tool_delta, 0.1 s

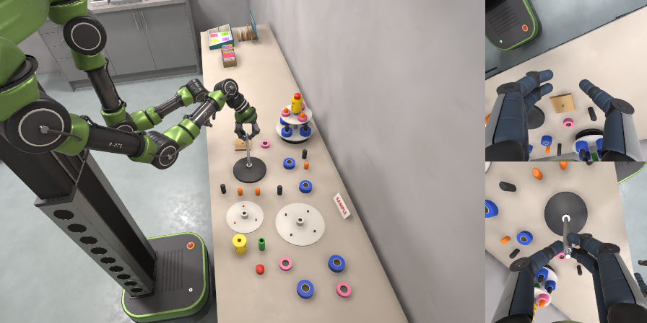R -41 826 910, -1 100 1, -96 -1 26, 1, tips 0 -12 143, 12 9 145, -12 4 145. L -226 911 1138, 0 100 0, 35 0 93, 40, tips 0 29 145, 12 -28 146, -12 -28 146. Base. Camera 1044, -5 73 68, 100 7 0

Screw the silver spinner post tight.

R501500500502500570499t500508496i500495498m500496498 L500500500500500500501t500500500i500500500m500500500 B500500500
